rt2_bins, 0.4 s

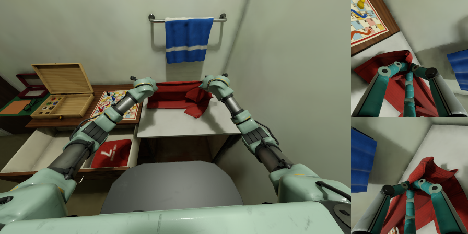R 754 -231 356, 86 0 -50, -50 0 -86, 3, tips 0 -4 146, 10 8 146, -9 8 145. L 752 117 355, 86 0 -51, 51 0 86, 4, tips 0 6 147, 9 -6 146, -10 -7 147. Base. Head -3 50. Camera 104 -4 803, 64 -3 -77, -5 -100 0

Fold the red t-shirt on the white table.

0 144 128 135 128 133 128 175 128 128 128 128 128 128 128 128 128 144 127 135 126 130 128 169 128 128 128 128 128 128 128 128 128 128 128 128 128 128
